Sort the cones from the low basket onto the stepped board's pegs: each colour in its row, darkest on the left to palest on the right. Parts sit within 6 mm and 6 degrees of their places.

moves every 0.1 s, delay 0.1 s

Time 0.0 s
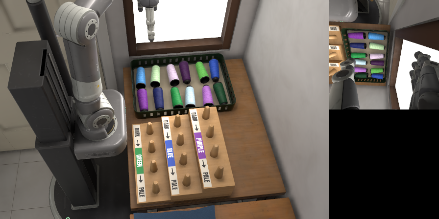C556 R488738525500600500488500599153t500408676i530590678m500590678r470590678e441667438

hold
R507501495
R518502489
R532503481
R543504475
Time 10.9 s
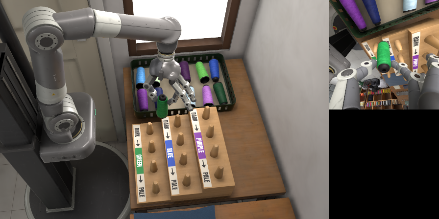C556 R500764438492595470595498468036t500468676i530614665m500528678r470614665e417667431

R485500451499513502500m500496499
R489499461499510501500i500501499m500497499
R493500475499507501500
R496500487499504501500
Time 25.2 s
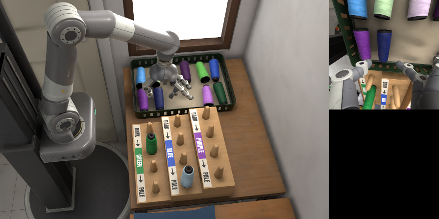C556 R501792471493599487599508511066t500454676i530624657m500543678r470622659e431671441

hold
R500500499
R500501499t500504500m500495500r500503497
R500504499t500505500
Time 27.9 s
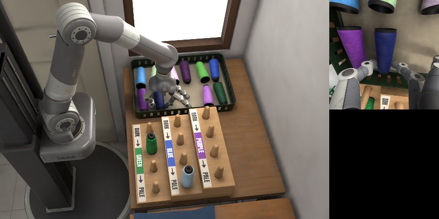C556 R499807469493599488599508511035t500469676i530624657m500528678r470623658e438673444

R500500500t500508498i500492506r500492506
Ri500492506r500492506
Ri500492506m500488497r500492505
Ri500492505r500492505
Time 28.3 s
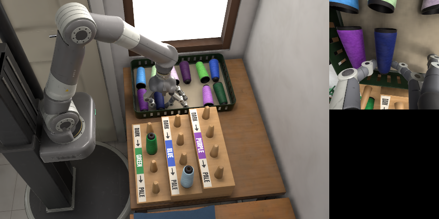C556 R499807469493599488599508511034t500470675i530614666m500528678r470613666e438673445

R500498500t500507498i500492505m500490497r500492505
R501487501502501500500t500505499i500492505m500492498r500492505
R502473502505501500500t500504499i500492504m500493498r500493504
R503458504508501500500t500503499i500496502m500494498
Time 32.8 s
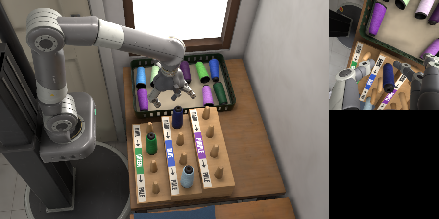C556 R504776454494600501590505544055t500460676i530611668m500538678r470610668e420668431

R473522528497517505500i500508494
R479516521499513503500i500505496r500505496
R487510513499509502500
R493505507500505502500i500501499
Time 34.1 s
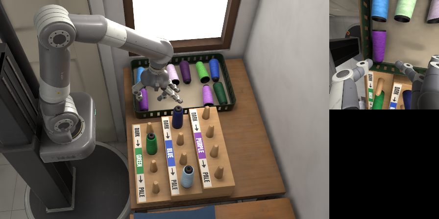C556 R489794468484599498598516514062t500456676i530623659m500542678r470624657e425669436

R498522500
R501517500
R506508500
R511500501
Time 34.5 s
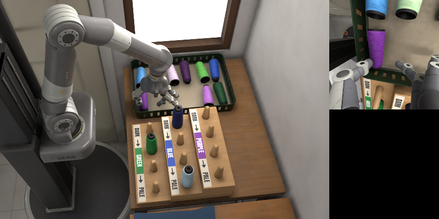C556 R489803468484599498598516514064t500455676i530622659m500542678r470624657e432671439

R517497502e507503507
R521497503
R522498504
R520498502
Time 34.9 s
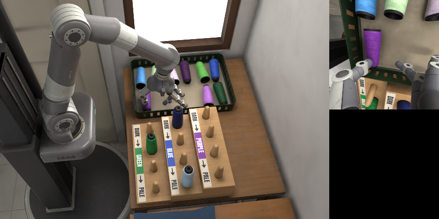C556 R497802470484599498598516514064t500455676i530622659m500542678r470624657e436672442

R507494500500500498500t500502499
R493490498500500497500
R481488497501500496500
R476491496501500496500
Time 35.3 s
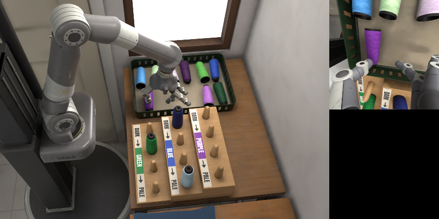C556 R496798469488599498598513514062t500457675i530622659m500542678r470624657e431671439

R481494496501500497500t500499501
R490496498500500498500
R496499500
hold
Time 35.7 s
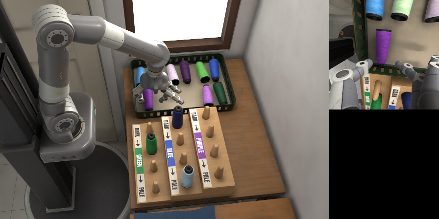C556 R490796468491600499599509514063t500455676i530622659m500542678r470624657e424669436

hold
hold
R498508501497501500500t500506500i500502498m500495500
R495517503495503500500
R495519503495503500500m500495500
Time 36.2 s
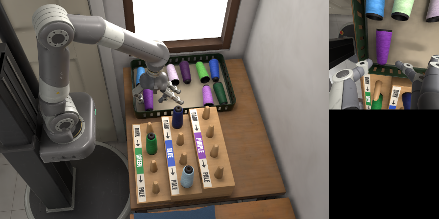C556 R490798468491600497599509513062t500456676i530622659m500541678r470624657e425669437

R497516501t500506500m500495500
R497514499499500500500t500506500m500495500
R498512499t500506500m500495500
R499507499t500506500m500495500
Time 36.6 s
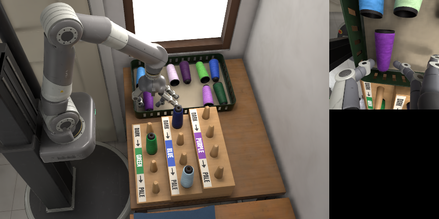C556 R488806469491599492599510510047t500464676i530621660m500534678r470624657e430671441

R500502500t500506500m500495500
R500500500t500506500m500495500
Rt500506500m500495500
Rt500502500m500499500
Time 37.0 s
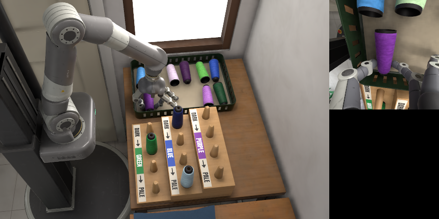C556 R488807469491599492599510510037t500470677i530621660m500529678r470624657e431671441

Rt500504498i500502498m500495498
R500498500t500506498i500499501m500490497r500496503
R501487501502501500500i500494504r500491507
R503474502504501500500i500493505m500492498
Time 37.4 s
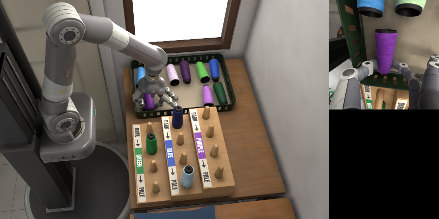C556 R488807469491599492599510510035t500471676i530620661m500529678r470623658e430671441

R504460504506500500500t500504499m500494499r500492506
R504450506507500500500i500493505r500492506
R506444505508501499500t500503499i500493504m500495499r500492505
R509443502507501499500i500496503r500496503
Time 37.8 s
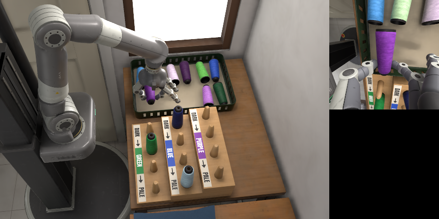C556 R489787471492600502599508510035t500471676i530612667m500529678r470612667e417667432

R514445495504500499500i500500499r500499500
R518448487502500500500t500502499i500503498r500503498
R520449482501500500500i500503498m500496499r500503498
R522450479i500504498r500504498
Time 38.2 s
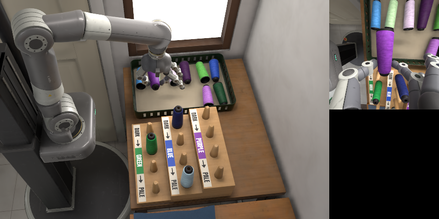C556 R496763468494599509599505510035t500471676i530610668m500529678r470610668e411667429

R525453477499500499500r500503498
R528458473i500502499
R533466468500500499500i500501499r500501499
R538476464t500502500
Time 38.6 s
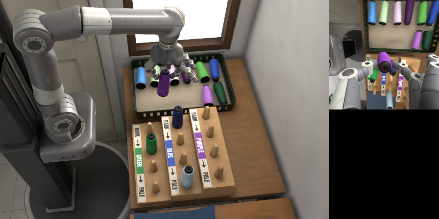C556 R505744458495600509599504510035t500471676i530614666m500529678r470613666e413667429

R541490462
R542500461499500499500r500501499
R542506459
R542509459500500498500
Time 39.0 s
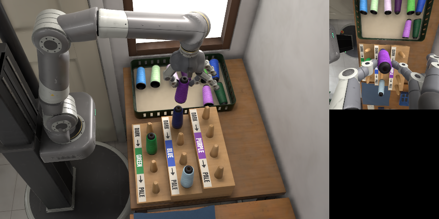C556 R525738439496600509599503510035t500470676i530614665m500529678r470614665e431670431

R542511461
R539511463500501498500
R533509468
R525506476
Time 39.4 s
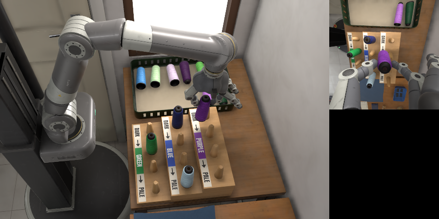C556 R543743422498600509599501510035t500470676i530614665m500529678r470615665e448676430

R516504485
R508502492
R503500497
R501500499499500499500
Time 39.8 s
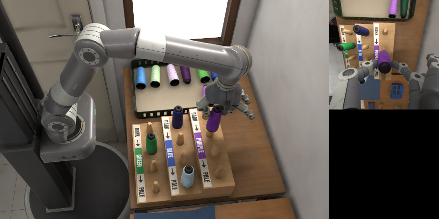C556 R549745416498600509600501510035t500470676i530614665m500529678r470615665e454679428

R500500500
R499499500500500499500
hold
hold
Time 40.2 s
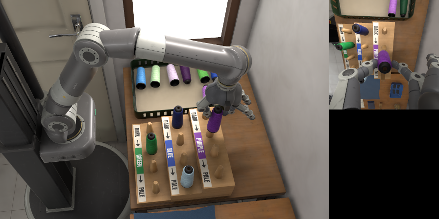C556 R549744416499600509600500510035t500470676i530614665m500529678r470615665e453678428

R498504510501500498500t500504499m500494498
R496508517502500497500t500505499i500497502m500492498r500496503
R496510513501500497500i500494504r500494504
R499513503i500492505r500493505
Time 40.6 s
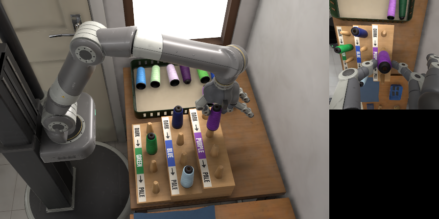C556 R548747421502599510599497510034t500471676i530613666m500528678r470613666e449676429

R500518499i500492505r500492505
R500523500501500500500
R500528500
R500530499i500497502r500497502
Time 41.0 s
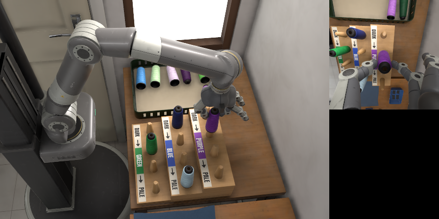C556 R548754421503599511599496510034t500471676i530606671m500528678r470606671e449676429

R500525500
R500517500
R500508500
hold
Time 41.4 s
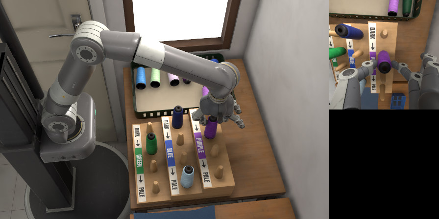C556 R548766421503599511599496510034t500471676i530603672m500528678r470603672e451677429

hold
Rt500503499m500494498
R499498500t500501500m500498500
R499487501t500499500m500501500
R500477506t500498500m500502500
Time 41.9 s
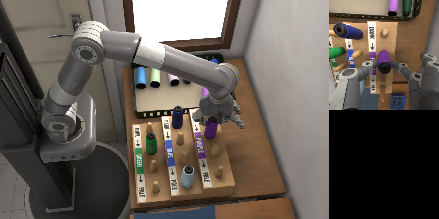C556 R548765421503599511599496510035t500471676i530603673m500529678r470603673e450677429

R499486524499500498500t500497500m500503500
R497505543498501497500t500495500m500504500
R496518553498502497500t500488500i500511493m500511500r500511493
R497524554498502496500t500488500i500516489m500511500r500516489
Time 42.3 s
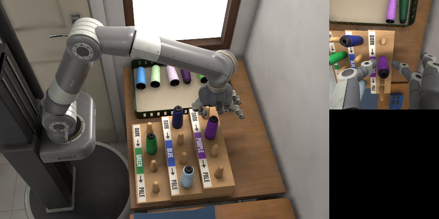C556 R548762434506599509599493509042t500467676i530603672m500532678r470603672e446675434

R497526554498501496500i500516489r500516489
R496526556498501496500i500512491r500512491
R496526555498502496500i500508494r500508494e498503521
R496526554498502496500i500505496
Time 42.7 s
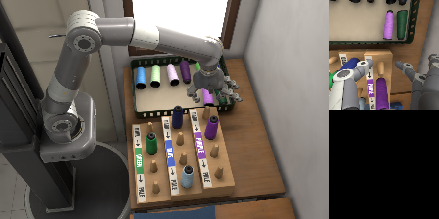C556 R546774459512599506599488506062t500457676i530620661m500542678r470621660e445676442

R497526554498502495500r500502498
R497525552498501495500i500501499
R497521543499501496500r500502498
R498515533499501497500r500504496
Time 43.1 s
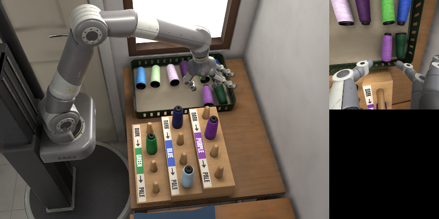C556 R545785482518598502598482504063t500456676i530624658m500542678r470621660e447679452

R499509521
R500505512i500502498
hold
R499500500
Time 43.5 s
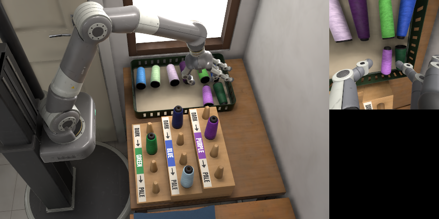C556 R545789490520598501598480504063t500456676i530623659m500542678r470622659e448681455

R499500500
Ri500503497
R501502500
R503511499
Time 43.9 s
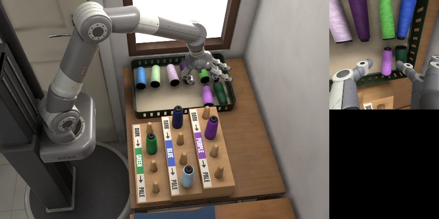C556 R545789490520598501598480504063t500456676i530623659m500542678r470622659e448681455

R505522499500501499500
R505527499
R505526500
R503522500
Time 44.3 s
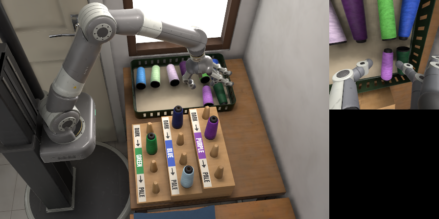C556 R547798490521598501598479503063t500456676i530622659m500542678r470622659e451683457

R499517500
R493507500
R489499499
R484495499
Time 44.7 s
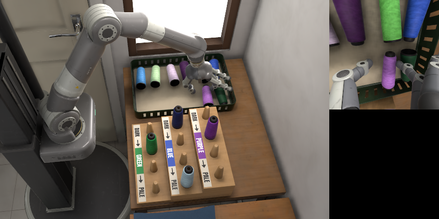C556 R546805490521598501598479503063t500456676i530622659m500543678r470622659e453684458

R481494499m500499500
R479496499
R481496499m500498500
R492492499500500501500
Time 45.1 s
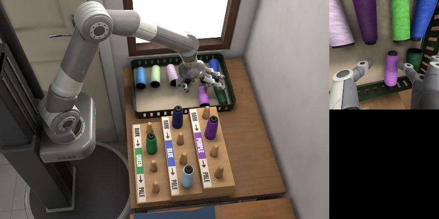C556 R537802490522598501598478503064t500456676i530622659m500544678r470622659e446680456

R504489500501500501500m500497499
R514488500502499502500m500499500
R518489499502499502500
R515493499502500501500m500501500
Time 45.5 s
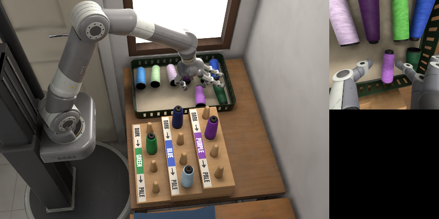C556 R540798490520598503598480503062t500456676i530622659m500541678r470622659e448680454

R508497499
R503498500
hold
hold
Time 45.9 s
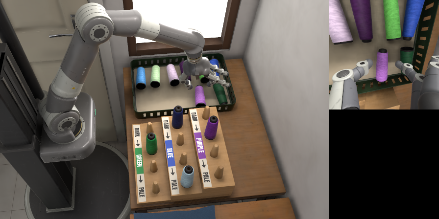C556 R543796490519598504598481503062t500456676i530622659m500542678r470622659e449681454

hold
R500508500t500505500i500502498m500495500r500503497
R501517501499501499500
R502519501498502499500t500506500m500495500
R501516500t500506499m500495500r500503497
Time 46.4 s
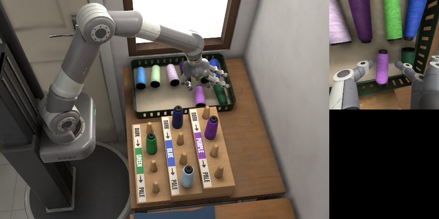C556 R543801490520598503598480502056t500460676i530622660m500538678r470621660e451683457

R502513500500500499500t500506499m500495500
R502512500t500506500m500495500
R501507500t500505500m500495500
Rt500505500m500495500
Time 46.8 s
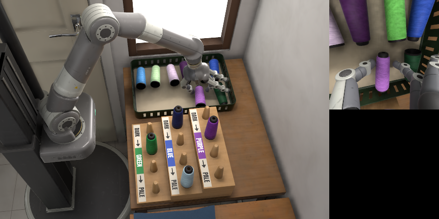C556 R544807490521598502598479502044t500466676i530621660m500533678r470621661e453684458

Rt500505500m500495500
Rt500505500m500495500
Rt500499500m500495500
Rt500502499m500496499
